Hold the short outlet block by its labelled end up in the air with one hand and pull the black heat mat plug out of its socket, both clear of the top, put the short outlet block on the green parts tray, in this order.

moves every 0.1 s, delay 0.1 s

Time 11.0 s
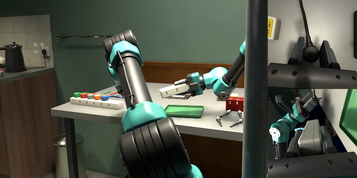C512 R549583620404521519522598501035 L500602637531580552586500449035

R504501499 L500514499
L500508500
L500502500
hold
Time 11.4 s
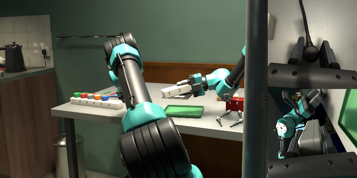C512 R550583620404521517521598502035 L500605637531580552586500449035

hold
hold
L500502500499501500519
hold
L500501500500500500500
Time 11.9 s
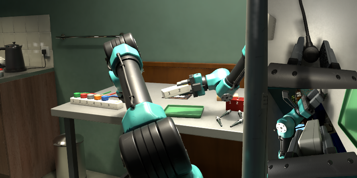C512 R550583620404521517521598502035 L500606637531580551586500449040

R500499500 L500499500
L500498500500500500503
L500491500
L501481499500501500509
